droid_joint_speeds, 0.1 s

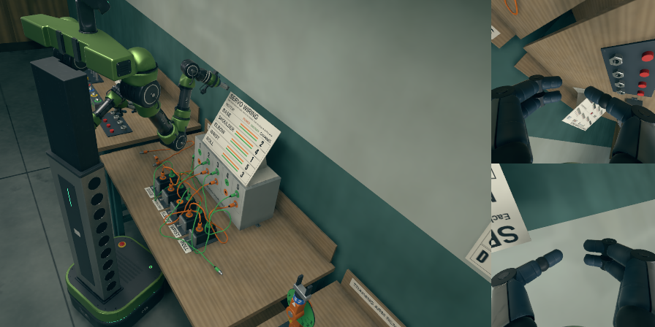R joints -4 25 142 -34 -109 -86, 592 -228 572, 89 17 -42, -6 96 27, 28, tips 0 -23 130, 12 22 131, -12 22 131. L joints 5 -18 132 -34 -97 -51, 442 321 230, 66 10 -74, -52 78 -36, 30, tips 0 24 129, 12 -23 131, -12 -23 131. Torso joints 763. Base. Camera -805 -1293 1359, 69 42 -59, 59 -80 11

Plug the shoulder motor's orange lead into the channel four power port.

[-0.46, -0.39, -0.08, -0.04, 0.26, -0.26, 0.78, 0.000, 0.000, 0.000, 0.000, 0.000, 0.000, 0.000, 0.000, 0.000, 0.00, -0.01, 0.01, 0.00, 0.00, 0.00, 0.76, 0.000, 0.000, 0.000, 0.000, 0.000, 0.000, 0.000, 0.000, 0.000, 0.000, 0.000, 0.000, 0.00]
